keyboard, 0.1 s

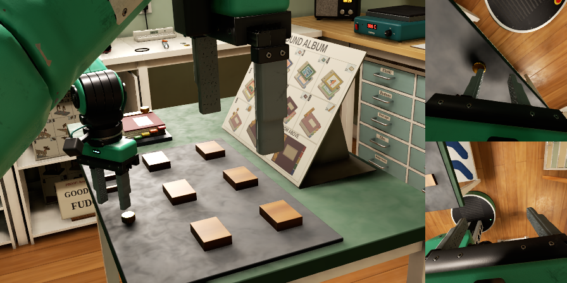R 12 141 418, 0 100 0, 40 0 -92, 110. L -212 432 837, 0 100 0, -86 0 51, 46. Camera 474, -2 36 93, 100 6 0

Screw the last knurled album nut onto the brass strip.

L> d3 s2
